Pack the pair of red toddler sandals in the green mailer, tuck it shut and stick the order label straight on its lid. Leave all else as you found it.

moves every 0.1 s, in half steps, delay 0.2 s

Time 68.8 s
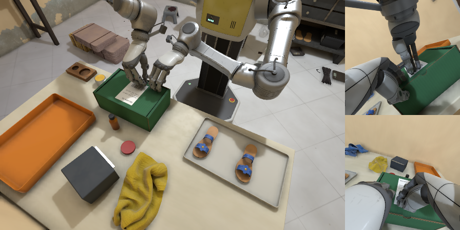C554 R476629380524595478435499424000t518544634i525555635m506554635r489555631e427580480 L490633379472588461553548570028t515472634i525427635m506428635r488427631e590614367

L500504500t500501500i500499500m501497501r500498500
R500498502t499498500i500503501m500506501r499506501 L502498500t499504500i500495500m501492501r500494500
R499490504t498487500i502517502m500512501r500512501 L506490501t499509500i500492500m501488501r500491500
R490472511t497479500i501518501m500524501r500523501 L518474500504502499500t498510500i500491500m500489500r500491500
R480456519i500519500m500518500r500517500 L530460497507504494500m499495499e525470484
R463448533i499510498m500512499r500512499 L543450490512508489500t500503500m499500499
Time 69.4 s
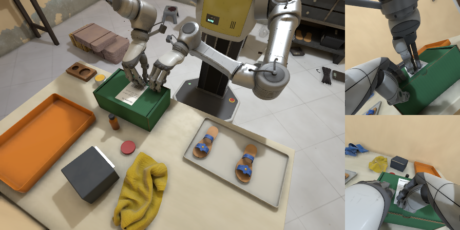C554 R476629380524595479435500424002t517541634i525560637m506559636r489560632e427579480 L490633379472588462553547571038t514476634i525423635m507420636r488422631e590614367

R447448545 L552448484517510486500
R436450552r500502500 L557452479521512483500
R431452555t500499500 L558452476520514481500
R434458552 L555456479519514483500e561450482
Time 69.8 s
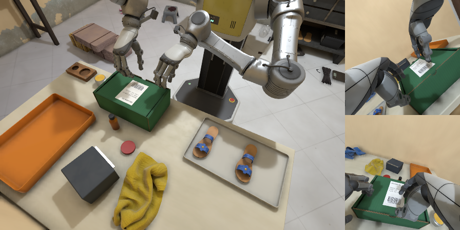C554 R468619387524594478435499424038t514524634i525578635m506578635r489579631e425574491 L498624377477593471560537571050t513482634i525417635m506416635r488416631e598607363

R444464544 L547462481517510486500e549458489
R462474529 L534472486512506489500e530474495
R478484520 L521484491507504494500e518484498
R492494510 L509494496503502497500
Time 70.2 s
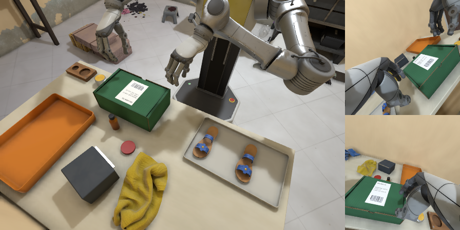C554 R452609399525594478435499424039t514523634i525578635m506579635r489579631e424568511 L511614373488599488570517569049t513482634i525417635m506416635r488416631e612596359

L504496499
hold
hold
hold
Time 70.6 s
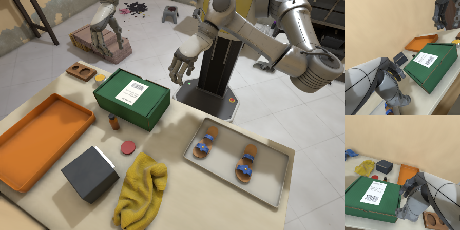C554 R450608401525594478435500424039t514523634i525578635m506579635r489579631e424567513 L513613372490599490572514568049t513482634i525417635m506416635r488416631e613595359

hold
hold
hold
hold
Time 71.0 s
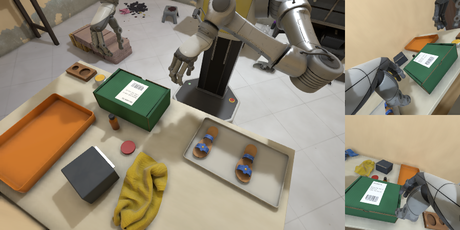C554 R450608401525594478435500424039t514523634i525578635m506579635r489579631e424567513 L513613372490599490572514568049t513482634i525417635m506416635r488416631e613595359

hold
hold
hold
hold
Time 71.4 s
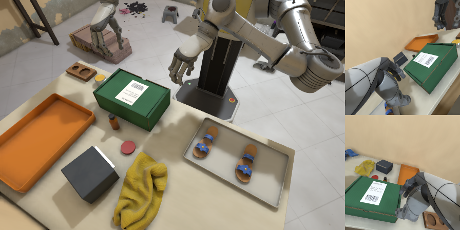C554 R450608401525594478435500424039t514523634i525578635m506579635r489579631e424567513 L513613372490599490572514568049t513482634i525417635m506416635r488416631e613595359

done
